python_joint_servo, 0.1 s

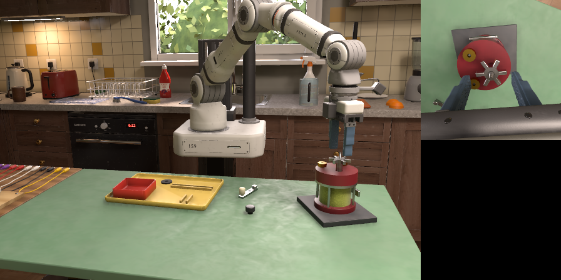R joints -39 47 67 0 67 110, 580 424 176, 0 0 -100, 94 34 -1, 60. Torso joints 535. Base. Camera 1568 271 438, -96 -17 -24, -17 99 -2
arm.servo_j([-0.683, 0.817, 1.162, 0.001, 1.168, 1.912])
arm.gripper.move(0.060)
torso.move(0.535)
base.move(0.000, 0.000, 0.000)

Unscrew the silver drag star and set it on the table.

arm.servo_j([-0.683, 0.834, 1.185, 0.001, 1.127, 1.904])
